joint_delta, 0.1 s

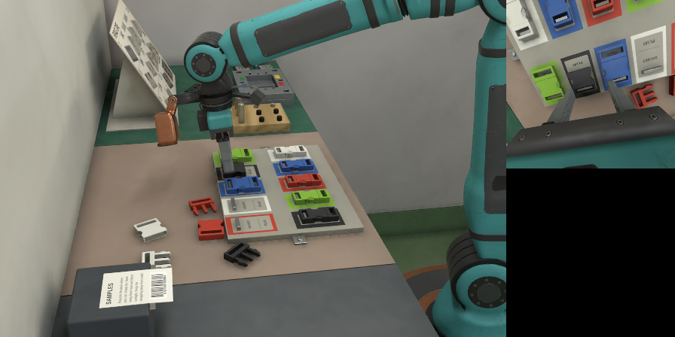R joints 24 1 110 -2 76 -15, 564 -232 56, -13 2 -99, 14 99 0, 61. Camera 756 857 614, -20 -86 -47, -97 23 -1

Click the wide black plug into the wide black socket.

R449481518522489640500
